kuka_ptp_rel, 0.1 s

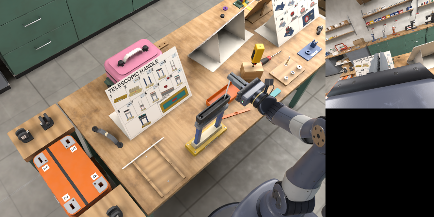R joints 33 12 121 -44 -53 30, 511 -143 1251, 100 2 0, 2 -100 0, 5. Torso joints 587. Base. Camera 94 544 2189, 42 -35 -84, -64 -77 0

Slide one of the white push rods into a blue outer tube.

PTP_REL {A1 -0.02, A2 3.16, A3 0.85, A4 1.63, A5 -3.03, A6 -3.08}
GRIP(0.3)
